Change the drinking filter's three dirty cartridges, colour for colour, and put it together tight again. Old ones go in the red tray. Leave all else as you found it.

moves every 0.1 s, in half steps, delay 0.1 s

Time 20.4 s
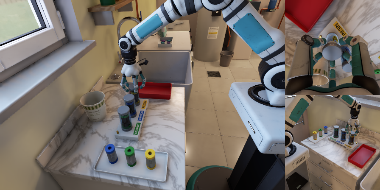C536 R480621438500600500458500409066t500459647i539488646m524533646r476533647l461488647e564511402

R504498500500602500500
R504498500500602500500
R502498500500602500500
R502498500500602500500
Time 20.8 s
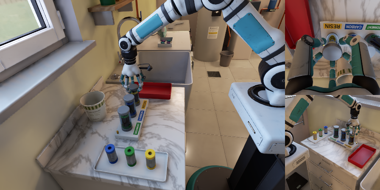C536 R480621438500600500406500465066t500459647i539488646m524533646r476533647l461488647e564511401

R502498500500602500500
R502498500500602500500
R502498500500602500500
R502498500500602500500
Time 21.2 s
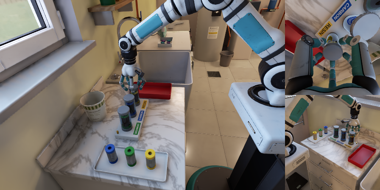C536 R480621438500600500409500541066t500459647i539488646m524533646r476533647l461488647e564511401

R502498500500602500500
R502498500500602500500
R504498500500602502500
R504498500500602502500
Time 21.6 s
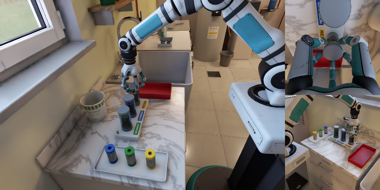C536 R480621438500600500464500593066t500459647i539488646m524533646r476533647l461488647e563512401

R502498500500602500500
R502498500500602500500
R502500500500602500500
R502498500500602500500
